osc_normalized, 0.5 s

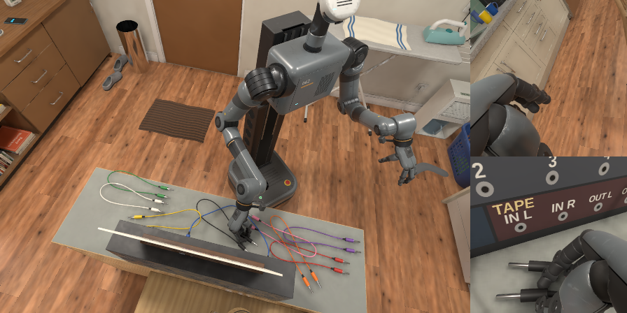R 425 -467 14, 52 18 -84, 10 -98 -14, 0, tips 16 35 123, 24 58 124, 6 45 64, -13 42 57. L 524 188 165, 0 0 -100, -100 0 0, 96, tips 17 13 122, 29 -106 123, 6 -107 125, -18 -107 121. Base. Camera 608 -681 1076, -43 30 -85, 50 86 5

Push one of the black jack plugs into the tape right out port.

[-0.028, -0.018, 0.120, 0.000, 0.000, 0.000, 1.00, 0.001, -0.047, 0.026, 0.000, 0.046, 0.024, 0.000, -0.001, -0.006, -0.001, 0.011, -0.010, 0.000, 0.000, 0.000, 0.000, 0.000, 0.000, -1.00, 0.000, 0.000, 0.000, 0.000, 0.000, 0.000, 0.000, 0.000, 0.000, 0.000, 0.000, 0.000, 0.000, 0.000, 0.000]
